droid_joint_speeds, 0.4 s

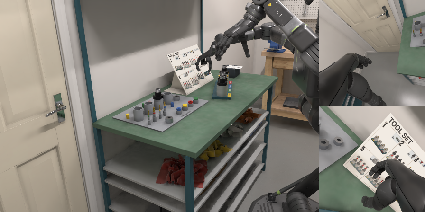R joints 114 71 -120 90 -109 52 -136, 534 -484 162, 1 -3 -100, 96 -29 2, 55, tips 15 12 124, 24 82 125, 6 82 125, -10 40 66, -22 39 60. L joints 124 61 -79 111 86 -105 60, 407 292 422, 0 0 -100, -97 -25 0, 96, tips 15 12 123, 21 -106 124, 4 -106 125, -13 -107 122, -28 -104 102. Torso joints 336. Base. Camera 491 1436 668, 17 -91 -37, -99 -16 -5

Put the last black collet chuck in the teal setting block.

[0.00, 0.01, 0.00, -0.01, 0.01, -0.01, -0.01, 0.43, 0.000, 0.000, 0.000, 0.000, 0.000, 0.000, 0.000, 0.000, 0.000, 0.000, 0.000, 0.000, 0.000, 0.000, 0.000, 0.00, -0.01, 0.00, 0.00, 0.00, -0.01, 0.01, 0.00, 0.000, 0.000, 0.000, 0.000, 0.000, 0.000, 0.000, 0.000, 0.000, 0.000, 0.000, 0.000, 0.000, 0.000, 0.000, 0.000, 0.152, 0.238, 0.059]
